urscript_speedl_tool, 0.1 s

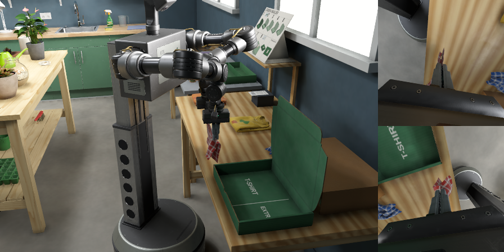R 100 677 1396, 0 100 -1, -100 0 -9, 2. L 77 687 1590, 0 100 0, 99 0 10, 2. Base. Camera 1658, -1 41 91, 100 2 0

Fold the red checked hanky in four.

speedl(in_tool([-0.005, -0.008, 0.080, -0.35, 0.02, 0.01]), a=5) # right
rq_move(243) # right
speedl(in_tool([0.000, -0.004, 0.080, 0.25, 0.01, 0.00]), a=5) # left
rq_move(255) # left
set_base([0.000, 0.000, 0.00])
